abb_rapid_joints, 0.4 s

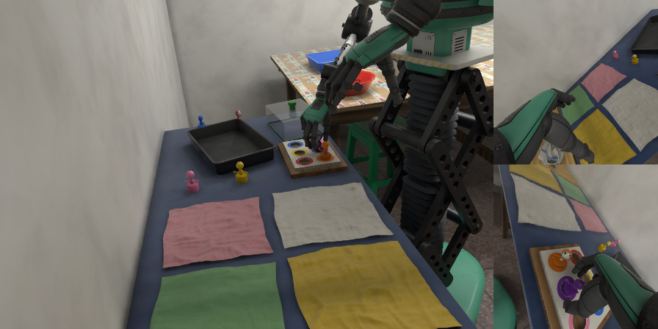R joints -27 41 -24 126 3 -48 27, 278 -160 53, 0 -2 -100, 94 34 0, 53, tips 15 13 124, 24 81 125, 6 81 125, -10 40 66, -21 39 59. L joints 48 74 -41 109 82 -63 1, 481 296 350, 0 -1 -100, -87 49 0, 96, tips 15 12 123, 21 -106 124, 4 -106 125, -13 -107 122, -28 -104 102. Torso joints 394. Base. Camera 968 875 608, -34 -83 -44, -89 43 -11
T_ROB_R: MoveAbsJ [-27.1,40.9,-24.0,125.8,3.0,-47.9,27.4], vmax, fine, tool0;
T_ROB_R: g_MoveTo 53.1;
T_ROB_R: Set_thumb [14.7,12.6,124.5];
T_ROB_R: Set_index [23.6,80.9,125.1];
T_ROB_R: Set_middle [5.8,80.6,125.4];
T_ROB_R: Set_ring [-9.8,40.1,65.9];
T_ROB_R: Set_little [-21.3,38.8,59.4];
T_ROB_L: MoveAbsJ [48.0,74.1,-40.9,109.5,82.0,-63.3,0.9], vmax, fine, tool0;
T_ROB_L: g_MoveTo 96.0;
T_ROB_L: Set_thumb [15.1,12.0,123.1];
T_ROB_L: Set_index [21.1,-105.7,124.2];
T_ROB_L: Set_middle [4.0,-106.2,125.3];
T_ROB_L: Set_ring [-12.5,-106.9,121.6];
T_ROB_L: Set_little [-28.1,-104.4,102.2];
Set_torso [393.8];
Set_base [0.0,0.0,0.0];

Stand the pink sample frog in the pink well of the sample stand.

T_ROB_R: MoveAbsJ [-25.2,44.8,-20.6,134.6,9.5,-56.5,26.8], vmax, fine, tool0;
T_ROB_R: g_MoveTo 53.3;
T_ROB_R: Set_thumb [14.7,12.2,124.5];
T_ROB_R: Set_index [23.6,81.2,125.1];
T_ROB_R: Set_middle [5.8,80.8,125.5];
T_ROB_R: Set_ring [-9.8,40.1,66.1];
T_ROB_R: Set_little [-21.1,38.9,59.5];
T_ROB_L: MoveAbsJ [48.1,74.0,-40.9,109.4,82.0,-63.3,0.9], vmax, fine, tool0;
